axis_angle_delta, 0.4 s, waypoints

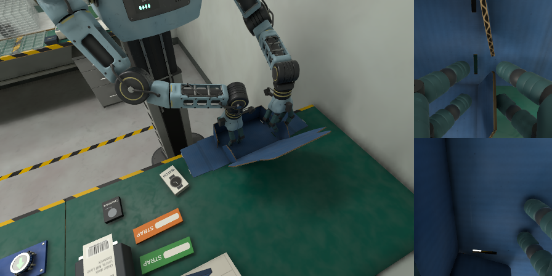R 337 95 23, -13 2 -99, 98 -15 -13, 78, tips 19 -48 131, 19 46 131, -19 43 131, -19 -47 131. L 433 261 53, 19 -3 -98, 14 99 0, 23, tips 19 20 131, 19 -20 131, -19 -19 131, -19 20 131. Base. Camera 724 -239 659, -53 31 -79, 56 83 -5

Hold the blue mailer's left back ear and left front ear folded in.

right position: 0.0 -0.1 -0.9; rotation: 0.12 0.98 0.15 1.9; gripper: 6.1; thumb: 0.0 0.4 0.0; index: 0.0 -0.6 0.1; middle: 0.0 -0.4 0.1; ring: 0.0 0.6 0.1
left position: -2.6 0.4 -0.5; rotation: 0.15 0.99 0.00 10.5; gripper: 2.4; thumb: 0.0 0.0 0.0; index: 0.0 0.0 -0.1; middle: 0.0 0.0 0.0; ring: 0.0 0.0 -0.1
base: 0.0 0.0 0.0
